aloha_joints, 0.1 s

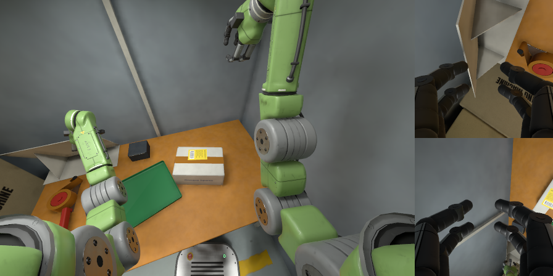R joints -8 50 80 26 65 -143 -125, 643 -96 672, 67 24 -70, -68 -16 -71, 30, tips 19 -23 147, 18 23 147, -18 23 147, -18 -23 147. L joints 33 18 50 48 2 -96 20, 564 638 296, 21 68 -71, -82 -27 -50, 43, tips 19 30 147, 18 -30 146, -18 -30 146, -18 30 147. Torso joints 753. Base. Head 0 48. Camera 114 -11 818, 67 0 -74, 0 -100 -1
[0.575, 0.313, 0.879, 0.832, 0.027, -1.671, 0.354, 0.34, 0.019, 0.030, 0.147, 0.018, -0.030, 0.146, -0.018, -0.030, 0.146, -0.018, 0.030, 0.147, -0.132, 0.878, 1.388, 0.455, 1.143, -2.501, -2.176, 0.24, 0.019, -0.023, 0.147, 0.018, 0.023, 0.147, -0.018, 0.023, 0.147, -0.018, -0.023, 0.147, 0.753, 0.000, 0.000, 0.000, -0.003, 0.837]

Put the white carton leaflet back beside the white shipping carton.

[0.582, 0.319, 0.872, 0.826, 0.026, -1.661, 0.347, 0.35, 0.019, 0.029, 0.147, 0.018, -0.030, 0.146, -0.018, -0.030, 0.146, -0.018, 0.030, 0.147, -0.146, 0.883, 1.382, 0.457, 1.129, -2.501, -2.173, 0.24, 0.019, -0.023, 0.147, 0.018, 0.023, 0.147, -0.018, 0.023, 0.147, -0.018, -0.024, 0.147, 0.753, 0.000, 0.037, 0.000, -0.003, 0.836]
